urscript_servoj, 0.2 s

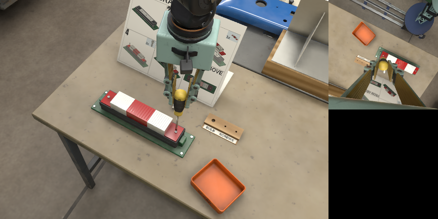R joints 25 33 101 0 46 -43, 721 -326 245, 0 0 -100, -30 95 0, 31. Torso joints 148. Camera 286 -509 890, 49 26 -83, 51 -86 3
servoj([0.4421, 0.5777, 1.7547, 0.0034, 0.8077, -0.7529])
rq_move(211)
set_torso([0.148])

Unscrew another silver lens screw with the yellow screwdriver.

servoj([0.4421, 0.5775, 1.7553, 0.0028, 0.8066, -0.3862])
rq_move(224)
